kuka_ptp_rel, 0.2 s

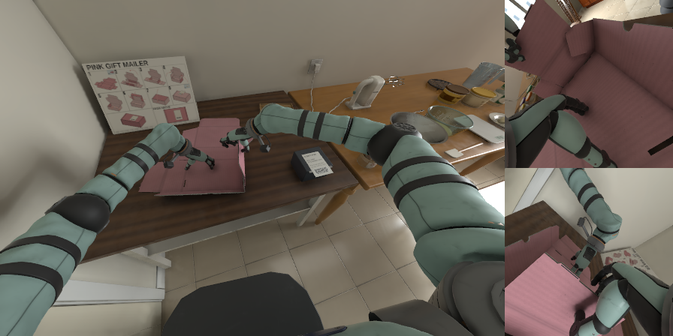R joints 78 46 -72 82 107 -42 -15, 586 -45 128, 13 12 -98, 36 92 16, 30, tips 13 10 91, 13 68 91, 5 37 63. L joints 65 25 -43 53 96 -81 -40, 609 103 23, 11 20 -97, -6 98 19, 81, tips 13 11 103, 18 -89 104, 3 -90 105. Torso joints 215. Base. Head -11 43. Camera 151 -15 580, 60 -14 -79, -19 -98 3

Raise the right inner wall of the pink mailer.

R: PTP_REL {A1 1.38, A2 -3.52, A3 -0.84, A4 -2.50, A5 -1.60, A6 -0.17, A7 2.28}
R: GRIP(28.8)
L: PTP_REL {A1 0.00, A2 0.01, A3 -0.02, A4 0.05, A5 -0.01, A6 -0.01, A7 0.05}
